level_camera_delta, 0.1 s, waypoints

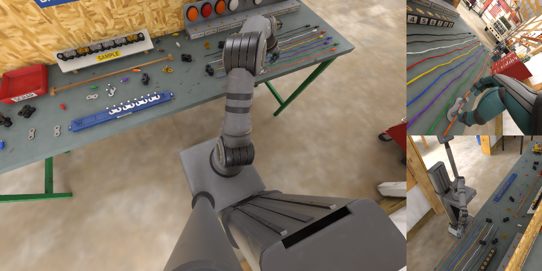R 327 516 605, 0 100 0, 94 0 35, 47, tips 13 9 105, 20 69 106, 6 69 105. Base. Camera 579, 0 93 36, 100 0 0

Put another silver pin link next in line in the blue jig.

R499524498500500500501t499500500i500500500 B500500500
